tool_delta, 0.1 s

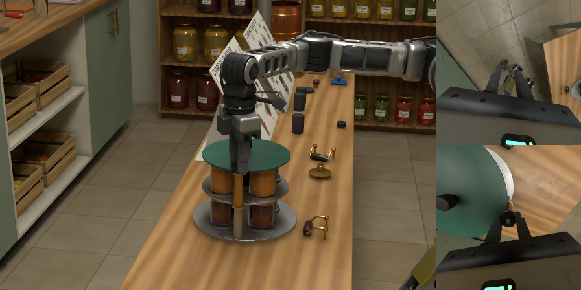R 48 591 1421, 0 100 0, 40 0 -92, 29. L 401 501 1013, 0 100 0, -70 0 72, 30. Base. Camera 774, 0 36 93, 100 -1 0

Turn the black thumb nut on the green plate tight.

R500499500500500542472 L500500500 B500500500
